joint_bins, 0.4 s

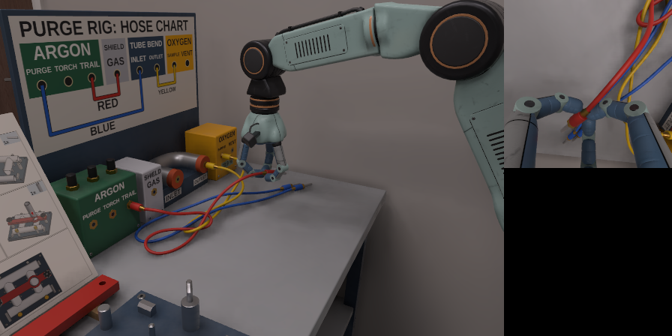R joints 10 11 81 1 75 11, 494 -81 88, 0 -2 -100, 94 -35 0, 5, tips 0 -16 132, 2 4 130, -9 6 129. Torso joints 82. Base. Camera 142 628 419, 44 -82 -36, -88 -48 2

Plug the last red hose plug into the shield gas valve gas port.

112 131 119 118 131 48 20 128 129 127 127 128 127 129 127 127 128 128 128 128
